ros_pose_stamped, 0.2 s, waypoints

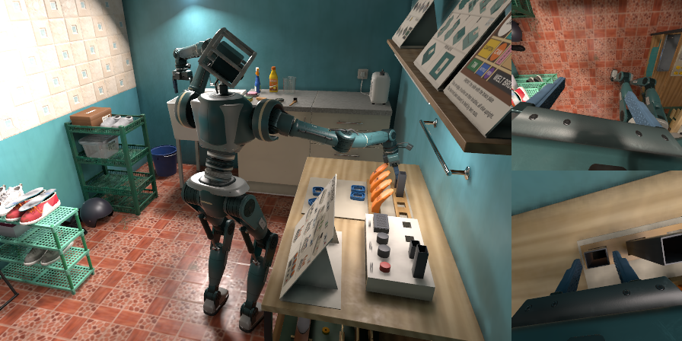R 446 -712 88, 9 -33 -94, -96 -26 0, 57. L 314 474 412, 0 0 -100, 0 -100 0, 110. Base. Camera -1259 -900 870, 78 45 -43, 49 -87 -3
right_pose: {position: {x: 0.4458, y: -0.7118, z: 0.0879}, orientation: {x: 0.783, y: -0.598, z: 0.138, w: 0.107}}
right_gripper: {position: 0.0570}
left_pose: {position: {x: 0.3139, y: 0.4743, z: 0.4118}, orientation: {x: -1.000, y: 0.001, z: 0.000, w: 0.001}}
left_gripper: {position: 0.1100}
base: {forward: 0.0000, left: 0.0000, turn_left: 0.000}

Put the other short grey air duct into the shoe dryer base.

right_pose: {position: {x: 0.4449, y: -0.7116, z: 0.0850}, orientation: {x: 0.782, y: -0.598, z: 0.138, w: 0.107}}
left_pose: {position: {x: 0.3138, y: 0.4744, z: 0.4119}, orientation: {x: -1.000, y: 0.001, z: 0.000, w: 0.001}}
